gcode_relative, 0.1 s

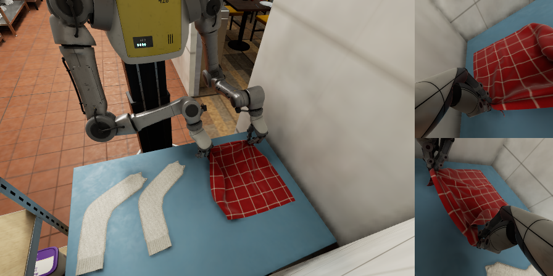R 411 80 922, -16 -5 -99, 95 26 -17, 0, tips 17 44 135, 27 55 136, 7 51 135, -11 51 132. L 449 339 921, -17 -3 -99, -97 -17 17, 0, tips 17 -42 135, 26 -55 135, 7 -54 136, -11 -51 132. Base. Camera 872 -219 1642, -54 38 -75, 48 87 10

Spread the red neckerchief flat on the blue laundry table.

T1 G91 G1 X-12.4 Y0.4 Z-9.4
T2 G91 G1 X-12.1 Y0.6 Z-9.5 A-0.2 B0.2 C0.0 S0.0
